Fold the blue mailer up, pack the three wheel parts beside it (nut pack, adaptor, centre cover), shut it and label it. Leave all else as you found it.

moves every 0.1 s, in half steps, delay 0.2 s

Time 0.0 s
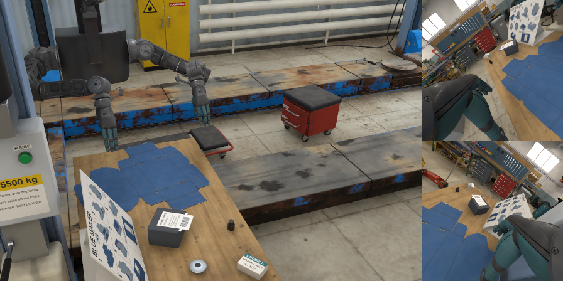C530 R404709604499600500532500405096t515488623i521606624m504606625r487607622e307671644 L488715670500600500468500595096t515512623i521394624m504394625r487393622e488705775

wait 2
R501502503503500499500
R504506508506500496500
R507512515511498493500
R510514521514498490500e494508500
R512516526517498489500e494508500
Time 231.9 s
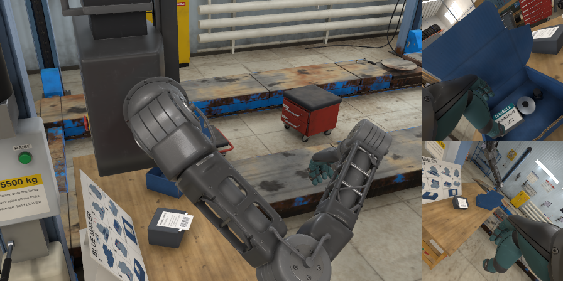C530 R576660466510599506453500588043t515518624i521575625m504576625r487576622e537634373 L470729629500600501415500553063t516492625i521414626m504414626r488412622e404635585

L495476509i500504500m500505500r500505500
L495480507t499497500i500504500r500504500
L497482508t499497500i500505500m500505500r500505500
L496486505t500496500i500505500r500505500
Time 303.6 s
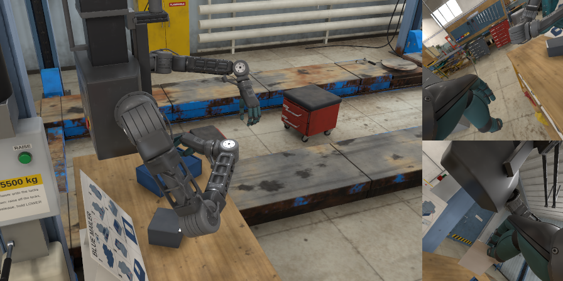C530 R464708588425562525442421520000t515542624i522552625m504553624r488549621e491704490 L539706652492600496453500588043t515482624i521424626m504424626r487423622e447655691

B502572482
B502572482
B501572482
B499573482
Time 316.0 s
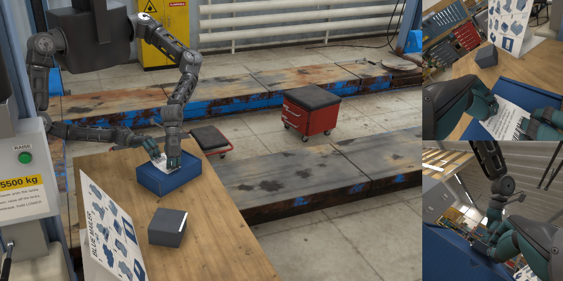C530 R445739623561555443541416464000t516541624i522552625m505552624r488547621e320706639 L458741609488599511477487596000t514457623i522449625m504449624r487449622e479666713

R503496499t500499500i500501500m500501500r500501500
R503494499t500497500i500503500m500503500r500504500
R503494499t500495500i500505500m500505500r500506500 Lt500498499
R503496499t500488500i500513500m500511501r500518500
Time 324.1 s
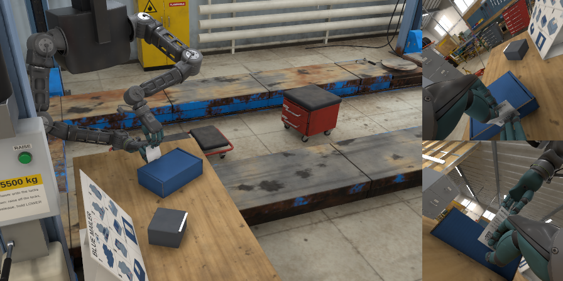C530 R437753633556561445544421457014t515532625i521561625m504562625r488562621e319709645 L440726627502600502425500566000t515462624i521449626m504449625r487451622e479665712

hold
hold
hold
hold
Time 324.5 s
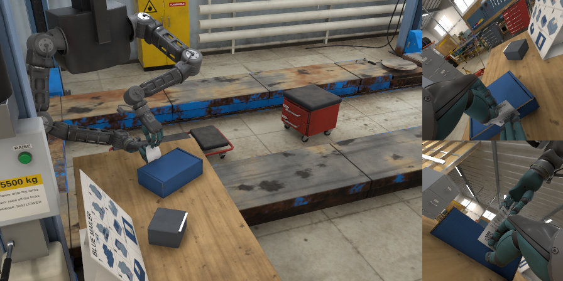C530 R437753633556561444544421457014t515532625i521561625m504562625r488562621e318709645 L440726627502600502425500566000t515461624i521450625m504450625r487453622e479665712

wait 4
R497500503
R490498511
R484500515
R480502518
R484500513 L499498502
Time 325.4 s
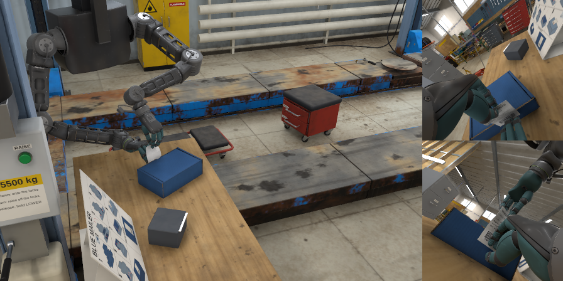C530 R436753634556561444543421457014t515532625i521561625m504562625r488562621e317709646 L440726627502600502425500566000t515461624i521450625m504450625r487453622e479665712

L497494503
R497500501 L497490503
R500500500 L495488502
L495488502
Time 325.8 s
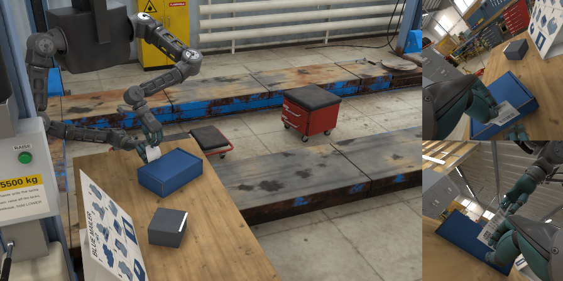C530 R433753636556561445544421457014t515532625i521561625m504562625r488562621e315709646 L439725628502600502425500566000t515461624i521450625m504449625r487453622e479665712

L495490502
L497492503
hold
L499496502
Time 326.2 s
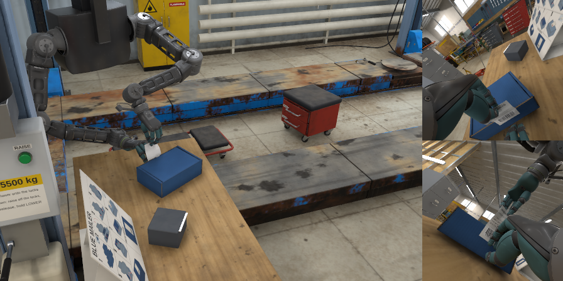C530 R433753636556561445544421457014t515532625i521561625m504562625r488562621e315709647 L438723629502600502425500566000t515461624i521450625m504449625r487453622e479664712

L500496500
hold
hold
R479490488504492506500t500497500i500503500m500503500r500503500 L498502499e501494498
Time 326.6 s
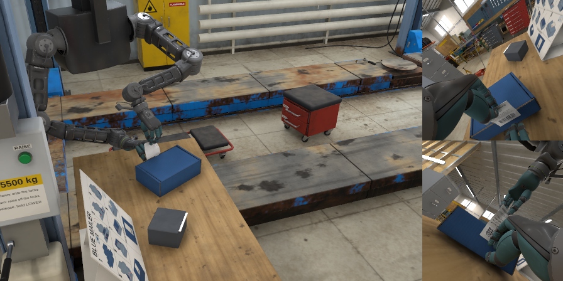C530 R433753636556561445544421457014t515532625i521561625m504562625r488562621e315709647 L438723629502600502425500566000t515461624i521450625m504449625r487453622e479664712

R459480479507486511500t500495500i500506500m500505500r500506500 L498504499
R452476469508484514500t500495500i500505500r500505500 L497504497m501504498
R459476472508484514500t500495500i500505500m500505500r500505500 L500506500
R468472471508482514500t500496500i500504500m500504500r500504500e450452445 L502506501
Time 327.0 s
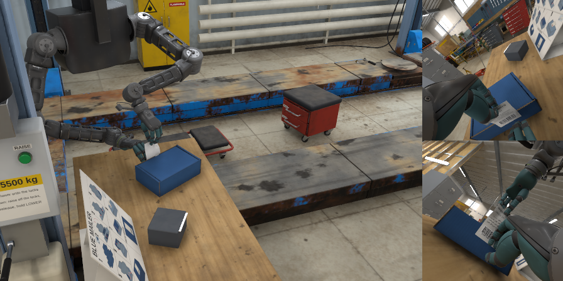C530 R427751633556566450551425457021t515529625i521565625m504565625r488566621e305704640 L438724629502600502425500566000t515461624i521450625m504449625r487453622e479664712

R471470468510482514500t500495500i500505500m500505500r500505500 L500506500
R473466464510480514500t500495500i500504500m500504500r500504500 L500506500
R476466466509480516500t500495500i500504500m500505500r500504500 L502506501
R483470464511480517500t500495500i500504500m500504500r500504500 L502506501
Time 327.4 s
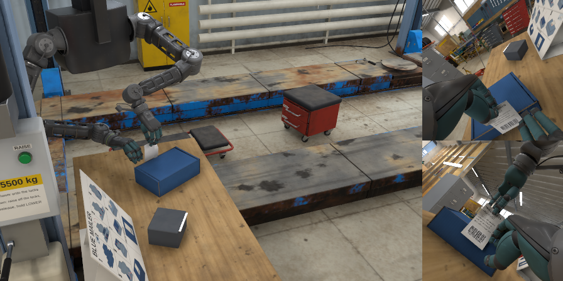C530 R420745627554575463564434460032t515524625i521571625m504571625r487571621e295693628 L438725629502600502425500566000t515461624i521451625m505449625r487453622e479664712

R494474464512480515500t500495500i500505500m500505500r500505500 L500506500
R516488468510482514500t500495500i500505500m500504500r500504500 L500506500
R537504473508482514500t500495500i500505500m500504500r500505500
R543514482507486511500m500503500
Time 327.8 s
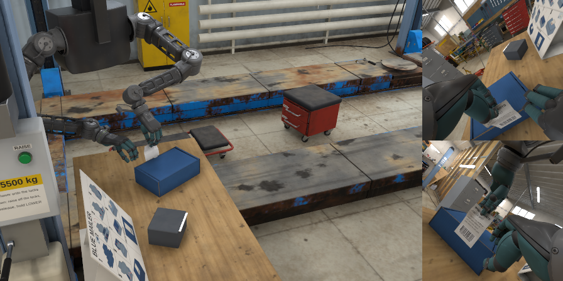C530 R417739620549584476577445466043t515518625i521576625m504576625r487576622e292682619 L438726629502600502425500566000t515461624i521451625m505449625r487453622e479665712

R534518489505490508500
R517522495502494505500
R504524499
R499524502
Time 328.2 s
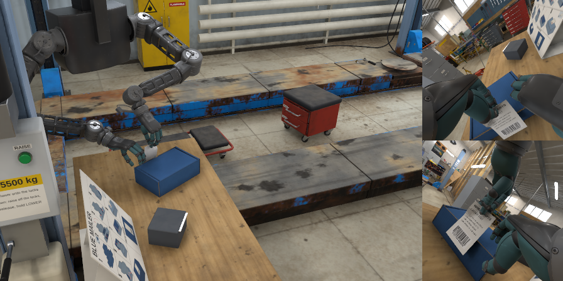C530 R425743617545588485584453472050t514514625i521580625m504580625r487580622e299682615 L438726629502600502425500566000t515461624i521451625m505449625r487453622e479665712

R500520500
R500512500
hold
R498506499502500501500
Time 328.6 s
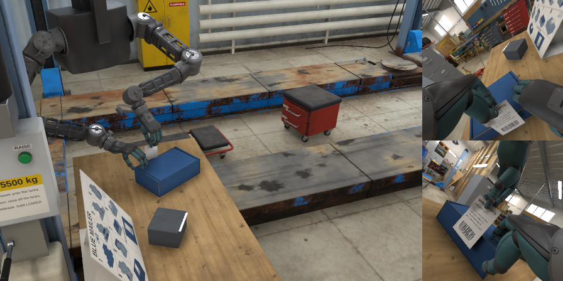C530 R425747617545588485584453472051t514514625i521580625m504580625r487580621e300684617 L438726629502600502425500566000t515461624i521451625m505449625r487453622e479665712

R500504500
Lt503488496m500505498
L500494500
Rm500500501 L498468499501500504500
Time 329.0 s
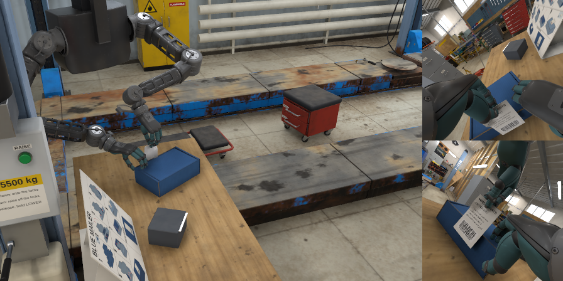C530 R425747617545588485584453472051t514514625i521580625m504580625r487580622e299684617 L438726629502600502425500566000t515461624i521451625m505449625r487453622e479665712

L499444497502500507500
L501440496505500510500e511472498
Rm500500501 L507452494510500514500
L525464477518500521500
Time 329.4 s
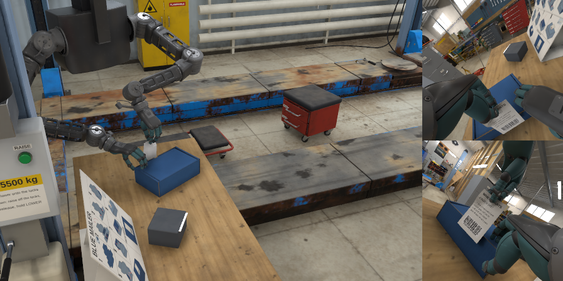C530 R425747617545588485584453472051t515514625i521580625m504580625r487580622e299684617 L438718628499600503425497566000t515461624i521451625m504450625r487453622e481661712

L542478462525500526500
L545492459523500525500
L539506463517500519500
L535522468513500516500
